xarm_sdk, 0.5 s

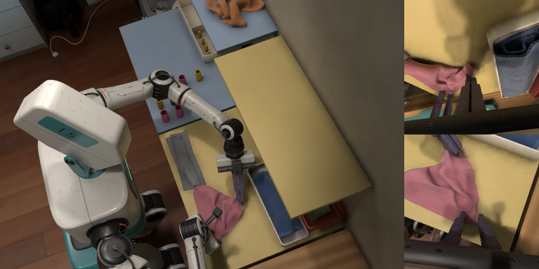R 323 -206 15, 24 7 -97, 22 -98 -2, 33. L 458 -112 45, -15 -63 -77, 97 -23 0, 2. Base. Camera 267 -600 1515, 9 46 -88, 93 -35 -9
right.set_servo_cartesian([322.6, -205.7, 15.4, -178.9, -14.3, 12.3])
right.set_gripper_position(218)
left.set_servo_cartesian([457.9, -112.0, 44.9, 180.0, 40.0, 76.5])
left.set_gripper_position(16)
base.move(0.0, 0.0, 0.0)

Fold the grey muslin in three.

right.set_servo_cartesian([321.9, -203.6, 10.3, -179.2, -14.2, 12.4])
right.set_gripper_position(144)
left.set_servo_cartesian([458.3, -112.2, 45.0, 180.0, 40.0, 76.6])
left.set_gripper_position(0)
base.move(0.2, 0.0, 0.0)
